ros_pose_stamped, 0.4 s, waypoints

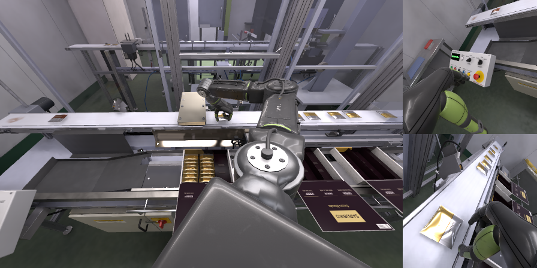R 294 -624 153, 0 -1 -100, -79 -62 1, 29, tips 15 16 124, 15 78 126, 6 43 74, -10 40 66, -21 39 60. L 450 253 360, 0 0 -100, -100 0 0, 96, tips 15 12 123, 21 -106 124, 4 -106 125, -13 -107 122, -28 -104 102. Base. Head -56 45. Camera 67 -69 624, 40 -59 -71, -83 -56 0
right_pose: {position: {x: 0.2941, y: -0.6239, z: 0.1528}, orientation: {x: 0.900, y: -0.437, z: 0.001, w: 0.004}}
right_gripper: {position: 0.0291}
right_thumb: {thumb_x: 0.0154, thumb_y: 0.0164, thumb_z: 0.1242}
right_index: {index_x: 0.0151, index_y: 0.0776, index_z: 0.1257}
right_middle: {middle_x: 0.0063, middle_y: 0.0434, middle_z: 0.0744}
right_ring: {ring_x: -0.0098, ring_y: 0.0403, ring_z: 0.0662}
right_little: {little_x: -0.0214, little_y: 0.0389, little_z: 0.0600}
left_pose: {position: {x: 0.4496, y: 0.2526, z: 0.3599}, orientation: {x: 0.707, y: -0.707, z: -0.001, w: 0.001}}
left_gripper: {position: 0.0960}
left_thumb: {thumb_x: 0.0151, thumb_y: 0.0120, thumb_z: 0.1231}
left_index: {index_x: 0.0211, index_y: -0.1057, index_z: 0.1242}
left_middle: {middle_x: 0.0040, middle_y: -0.1062, middle_z: 0.1253}
left_ring: {ring_x: -0.0125, ring_y: -0.1069, ring_z: 0.1215}
left_little: {little_x: -0.0281, little_y: -0.1044, little_z: 0.1022}
base: {forward: 0.0000, left: 0.0000, turn_left: 0.000}
head: {pan: -0.976, tilt: 0.785}

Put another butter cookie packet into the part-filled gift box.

right_pose: {position: {x: 0.2984, y: -0.6264, z: 0.1413}, orientation: {x: 0.900, y: -0.436, z: 0.001, w: 0.004}}
right_gripper: {position: 0.0292}
right_index: {index_x: 0.0152, index_y: 0.0777, index_z: 0.1257}
right_middle: {middle_x: 0.0063, middle_y: 0.0434, middle_z: 0.0738}
right_ring: {ring_x: -0.0098, ring_y: 0.0403, ring_z: 0.0663}
right_little: {little_x: -0.0212, little_y: 0.0389, little_z: 0.0600}
left_pose: {position: {x: 0.4498, y: 0.2524, z: 0.3599}, orientation: {x: 0.707, y: -0.707, z: 0.000, w: 0.001}}
base: {forward: 0.0001, left: 0.0000, turn_left: 0.000}
head: {pan: -0.973, tilt: 0.785}
